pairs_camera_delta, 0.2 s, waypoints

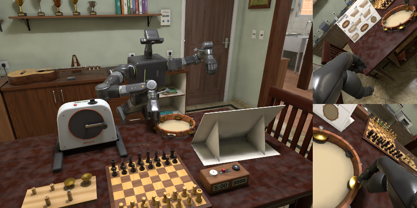R 1 108 1350, 2 92 38, 12 38 -92, 0, tips 16 44 124, 25 47 125, 6 49 124, -10 42 57, -22 41 52. L 412 -248 1719, 2 92 38, -11 -38 92, 52, tips 15 -14 124, 21 -80 126, 4 -80 125, -13 -81 122, -28 -83 109. Base. Camera 1450, -2 -92 -38

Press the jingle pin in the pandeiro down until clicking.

R: position x=-5 y=-24 z=-16 rotation rx=+0.0 ry=+0.0 rz=+0.1 grip=+24 thumb thumb_x=+0 thumb_y=-23 thumb_z=+1 index index_x=-1 index_y=+26 index_z=+2 middle middle_x=+0 middle_y=+23 middle_z=+2 ring ring_x=+0 ring_y=-2 ring_z=+7 little little_x=+0 little_y=-1 little_z=+4 | L: position x=+1 y=+1 z=-1 grip=+1 thumb thumb_x=+0 thumb_y=+0 thumb_z=+0 index index_x=+0 index_y=+0 index_z=+0 ring ring_x=+0 ring_y=+0 ring_z=+0 little little_x=+0 little_y=+0 little_z=+0 | base forward=+0 left=+0 turn_left=+0.0
